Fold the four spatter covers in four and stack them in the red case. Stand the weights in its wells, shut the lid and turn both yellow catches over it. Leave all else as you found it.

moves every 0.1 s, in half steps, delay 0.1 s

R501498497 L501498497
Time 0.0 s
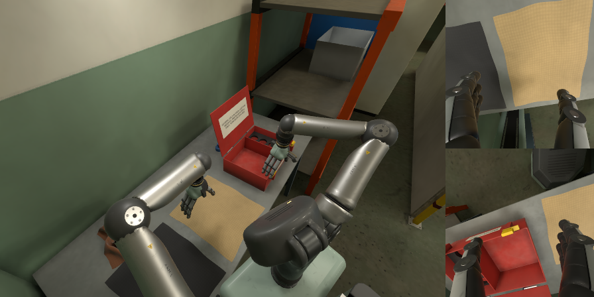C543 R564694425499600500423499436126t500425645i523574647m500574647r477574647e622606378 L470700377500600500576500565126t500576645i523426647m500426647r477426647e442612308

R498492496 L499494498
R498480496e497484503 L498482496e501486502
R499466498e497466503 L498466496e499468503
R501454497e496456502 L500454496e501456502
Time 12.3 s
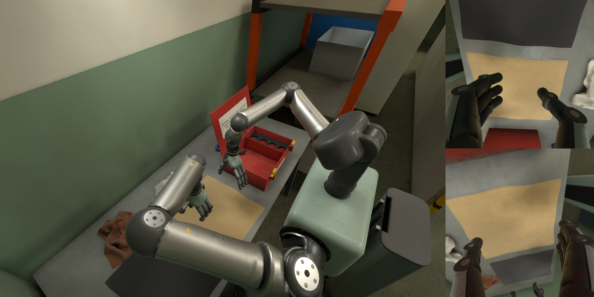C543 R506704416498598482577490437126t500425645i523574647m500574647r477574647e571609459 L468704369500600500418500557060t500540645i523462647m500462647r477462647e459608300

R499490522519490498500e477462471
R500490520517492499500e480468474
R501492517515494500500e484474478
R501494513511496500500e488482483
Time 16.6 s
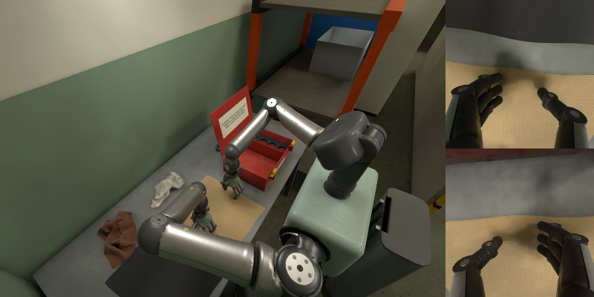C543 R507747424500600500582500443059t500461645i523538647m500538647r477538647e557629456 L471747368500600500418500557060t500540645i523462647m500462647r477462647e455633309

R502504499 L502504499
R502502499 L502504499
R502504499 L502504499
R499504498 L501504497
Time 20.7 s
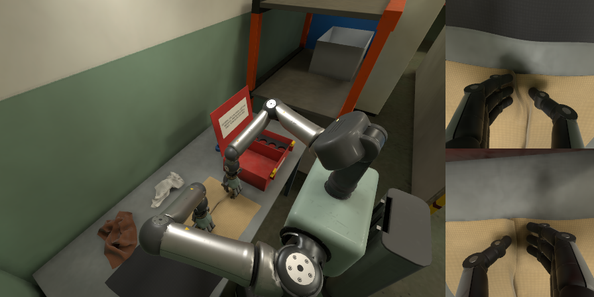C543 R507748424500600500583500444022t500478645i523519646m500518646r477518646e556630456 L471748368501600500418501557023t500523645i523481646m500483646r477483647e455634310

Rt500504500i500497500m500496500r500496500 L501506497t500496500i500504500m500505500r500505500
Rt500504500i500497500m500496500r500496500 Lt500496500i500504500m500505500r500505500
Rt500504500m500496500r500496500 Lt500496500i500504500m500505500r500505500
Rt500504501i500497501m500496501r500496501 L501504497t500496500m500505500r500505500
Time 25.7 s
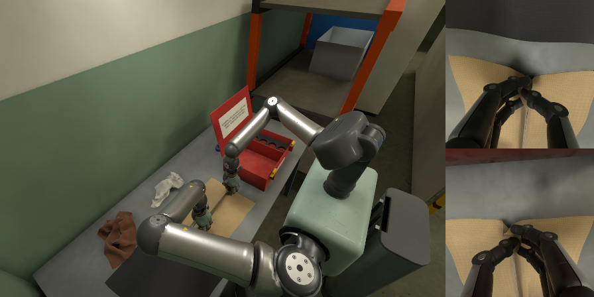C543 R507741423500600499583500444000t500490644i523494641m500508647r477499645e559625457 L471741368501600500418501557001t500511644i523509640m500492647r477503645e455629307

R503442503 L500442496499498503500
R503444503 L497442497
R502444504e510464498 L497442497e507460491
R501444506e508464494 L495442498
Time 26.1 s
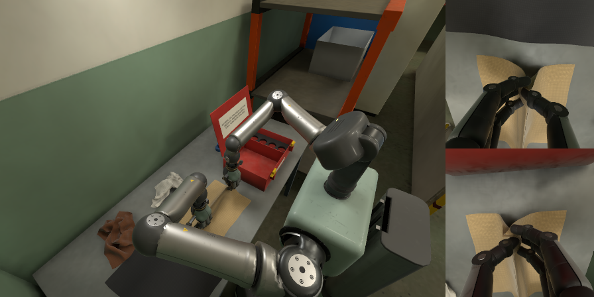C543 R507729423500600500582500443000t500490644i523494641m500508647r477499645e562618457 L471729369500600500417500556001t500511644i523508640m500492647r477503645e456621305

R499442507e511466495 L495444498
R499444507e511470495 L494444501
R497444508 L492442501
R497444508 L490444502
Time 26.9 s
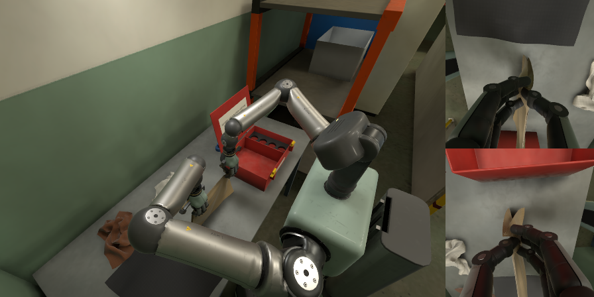C543 R502706426499600500582500443000t500490644i523494641m500508647r477499645e566605455 L466706372500600501418499557001t500511644i523508640m500492647r477503645e459609302

R467470529504502505500 L463470520503500507500
R465472530505500507500 L460472524503498507500
R465476530507500506500 L458476524503498507500
R463480531507502506500e482490484 L458480524503498507500
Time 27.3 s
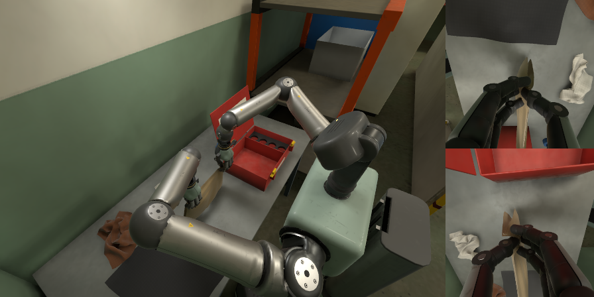C543 R494700432495600503582506443000t500490644i523494641m500508647r477499645e564603452 L458700377495600503418494557001t500511644i523508640m500492647r477503645e460606305

R461488530505502507500e480494484 L456486523503500507500
R459492532505500507500 L455490526505500507500
R458496533504500505500 L455496526505498507500
R459498532504502505500 L455498528503498507500
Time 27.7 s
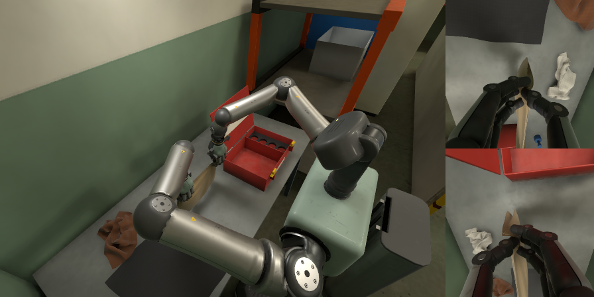C543 R485698439491599506582511444000t500490644i523494641m500508647r477499645e560603449 L449697384491599507418489557001t500511644i523508640m500492647r477503645e461606309

R463500531504502505500 L456498525503500507500
R465500530505502507500 L462498523505500507500e507502525
R473498524 L470498517
R481498517503500503500 L477496512502498504500
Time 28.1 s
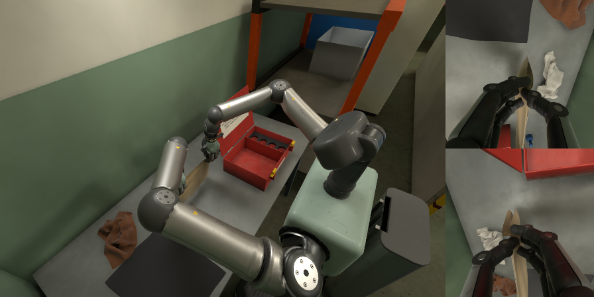C543 R476698445487599508581515443000t500490644i523494641m500508647r477499645e556604447 L440698390487599509419484556001t500511644i523508640m500492647r477503645e463607313

R493498509 L488498503
hold
R503498503
hold
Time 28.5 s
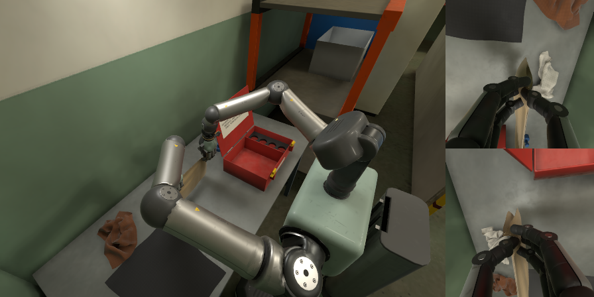C543 R474698447487599509581516444000t500490644i523494641m500508647r477499645e555605447 L437698392486599509419483556001t500511644i523508640m500492647r477503645e463607314

L498498496
L498498496
hold
hold
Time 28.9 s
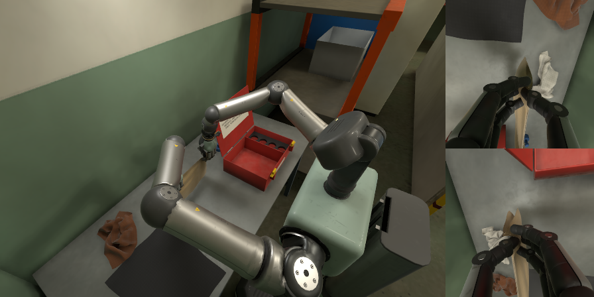C543 R473698447486599509581517444000t500490644i523494641m500508647r477499645e555605447 L437698392486599509419483556001t500511644i523508640m500492647r477503645e463607314

R508506499501502502500 L504506494501500502500
R514516496502502504500 L507514491503500503500
R517524493504502505500 L512524488504500505500
R519528490505502507500 L517530484505500507500
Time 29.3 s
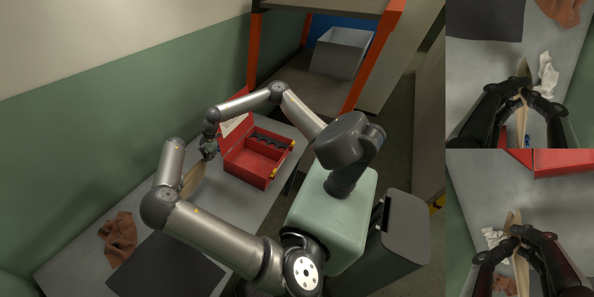C543 R474700446485598510581518444000t500490644i523494641m500508647r477499645e556605448 L438699391485598511419482556001t500511644i523508640m500492647r477503645e462608313

R524532485506500508500 L522534480506498508500
R530532483506500508500 L526534478506498508500
R533532481506500508500 L529532477506500508500
R533532481506502508500 L529530477506500508500
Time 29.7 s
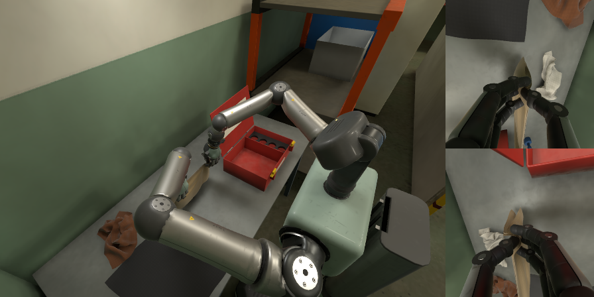C543 R479707443479597514579525445000t500491644i523494641m500509647r477499645e560609453 L443707388479597515421474555000t500511644i523508640m500492647r477503645e459612307

R535532481506502508500e509510511 L531532476506498508500
R534530479507500510500 L530532474506498508500
R535530481507500510500 L530530474506500508500
R533532481506500508500 L531530476506500508500
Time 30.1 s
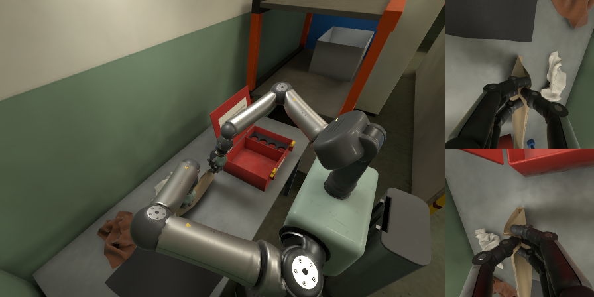C543 R485714438473594519577533446000t500491644i523494641m500509647r477499645e563611455 L449714383473594519422467554000t500511644i523508640m500492647r477503645e457615304

R533532481508500508500 L531532476506500508500
R535532481506502508500 L531532476506498508500
R534532479506502508500 L530532474506498508500e498514505
R535532481506500508500 L531532476506500508500
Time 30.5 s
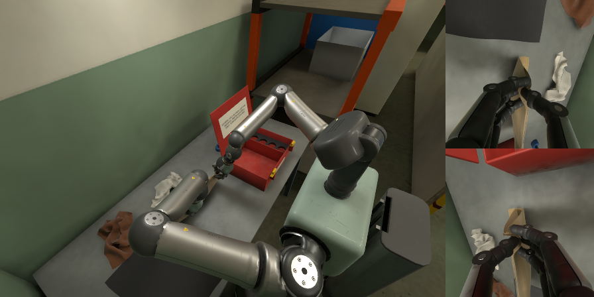C543 R492721434467592523575540447000t500491644i523494641m500509647r477499645e563615457 L456721379467592523424460552000t500511644i523508640m500492647r477503645e456618303

R535532481506500508500 L531532476507500510500
R534530479506500508500 L531532476506498508500
R533530480506500508500e495546509 L529532477506498508500
R533532480506502508500 L530532474506500508500
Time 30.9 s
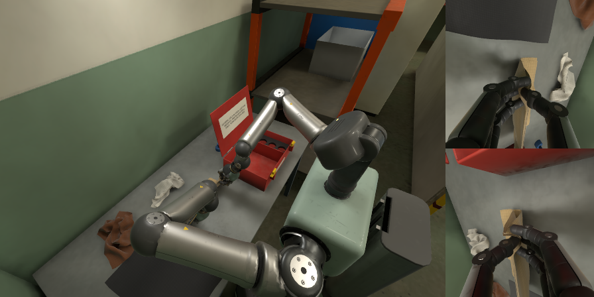C543 R498728429461588527572547450000t500491644i523494641m500509647r477498645e562621458 L462728375462588527427453550000t500511644i523508640m500492647r477503645e456623305

R533532481507502510500 L531532476507500510500
R534532479508500509500 L530532474507500510500
R535532481508500509500e469522483 L533532475507500510500
R534532479507500510500e465522478 L531532476507498510500e504544529
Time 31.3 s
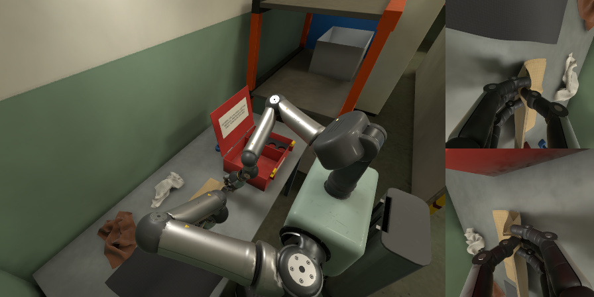C543 R505736425456584531569554452000t500491644i523494641m500509647r477498645e557628456 L468735370456584531431446548000t500510644i523508640m500492647r477503645e456629310

R534530479507500510500e465534478 L531530476507498510500e505548533
R535530481506502508500 L530530474506500508500
R533528481506502508500 L531528476504500509500
R531524480505500507500 L529524477503498507500
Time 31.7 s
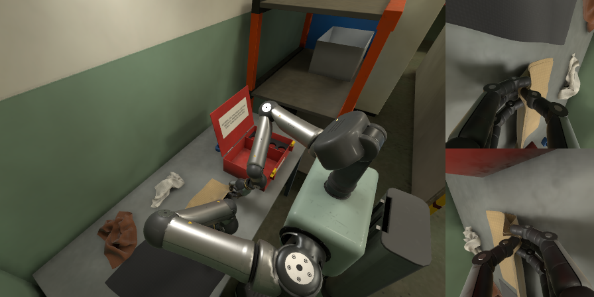C543 R511742420450579535565561454000t500491644i523494641m500509647r477498645e549636451 L475742365450579535435439545000t500510644i523508640m500492647r477503645e458639318

R527518486504500505500 L524518481504498505500e519528544
R521512489 L518512486504500505500e522516541
R512506493503500501500 L509506492
hold
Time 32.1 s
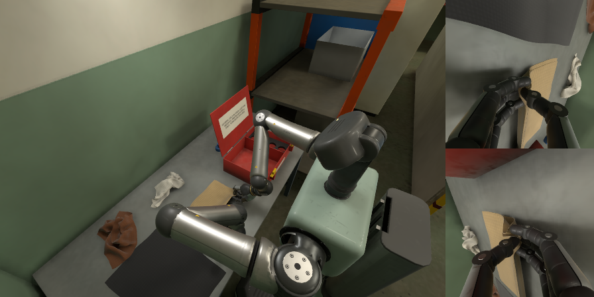C543 R515746417447577536563564456000t500491644i523494641m500509647r477498645e544642446 L479746363447576537437435544000t500510644i523508640m500492647r477503645e462644327

R504498500 L502498495
hold
hold
Rt500523486i500498499r500489494 Lt500477487e502492504
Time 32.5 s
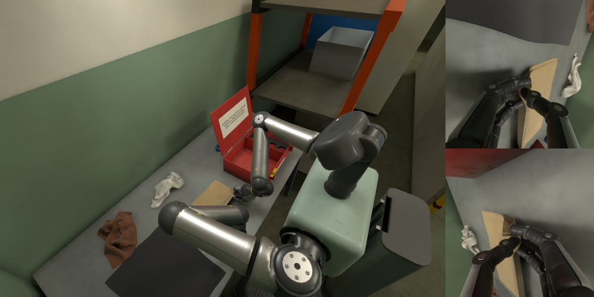C543 R516746417447577537563564456000t500491644i523494641m500509647r477498645e544642446 L479746362447576537437435543000t500510644i523508640m500492647r477503645e462644327

R504496498t500513492i500506502m500491495r500498498 L503498497t500486492i500491503m500508496r500501498e503486512
R506494498t500495499i500522505m500507499r500515501 L503496497t500505499i500478505m500492499r500483501e507480517
R506494499t500481501i500527505m500518499r500521501 L502494495498498501500t500518501i500472505m500485499r500476501e509484516
R506494498t500478502i500525504m500518500r500528501 L504492494t500521502i500469504m500482500r500477501e505490511
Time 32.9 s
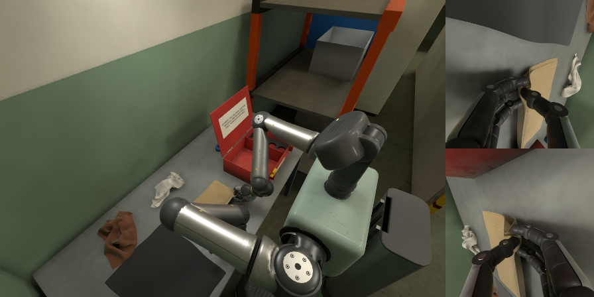C543 R516745417447577537563564456003t500491643i523504644m500511646r477504645e544642446 L479746362447576537437435543004t500510643i523497643m500489646r477496645e464641331

R505492496i500519502m500516500 L507492497i500479502m500484500r500481501e502494506
R505492496t500490501m500507500r500512501 L506494498i500488501m500491500r500488500e503490507
R503492497i500506500 L506494498t500504500r500493500e507484512
R505494496t500499500r500501500e492494491 L506494498t500501500r500497500e510482513
